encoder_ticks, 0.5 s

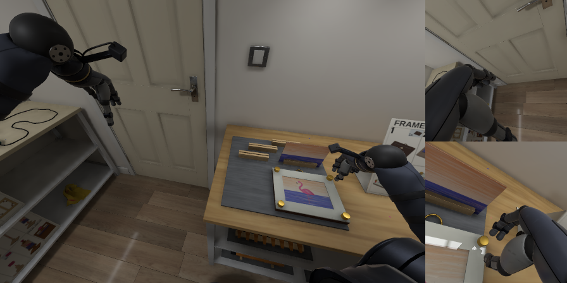R joints -30 49 45 116 37 -82 38, 354 -592 86, 0 0 -100, 70 -72 0, 30, tips 15 24 124, 24 69 125, 7 70 125, -10 40 66, -22 39 60. L joints 92 32 -63 93 61 -97 52, 609 142 341, 0 0 -100, -100 0 0, 96, tips 15 12 123, 21 -106 124, 4 -106 125, -13 -107 122, -28 -104 102. Torso joints 667. Base. Camera 130 -24 586, 72 -21 -66, -28 -96 0
1709,2605,2560,3368,2471,1120,2479,30,15,24,124,24,69,125,7,70,125,-10,40,66,-22,39,60,3098,2416,1334,3101,2745,941,2634,96,15,12,123,21,-106,124,4,-106,125,-13,-107,122,-28,-104,102,667,0,0,2048

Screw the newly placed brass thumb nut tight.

1683,2597,2601,3366,2534,1156,2376,30,15,24,124,24,69,125,7,70,125,-10,40,66,-21,40,59,3098,2416,1334,3101,2745,941,2635,96,15,12,123,21,-106,124,4,-106,125,-13,-107,122,-28,-104,102,667,0,0,2048
